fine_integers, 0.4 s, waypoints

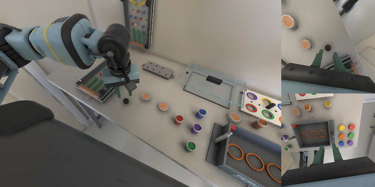R 373 -367 182, 0 0 -100, 0 -100 0, 26. L 432 197 66, 0 1 -100, -60 80 1, 33. Base. Camera 210 30 430, 55 24 -80, 40 -91 0
37272,-36662,18215,31407,2,59,2588,43172,19701,6640,-9843,29827,109,3278,0,0,0

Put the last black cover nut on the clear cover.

37268,-36663,18215,31412,1,63,2588,43295,19737,1563,-9742,29847,-66,3278,0,-1,0
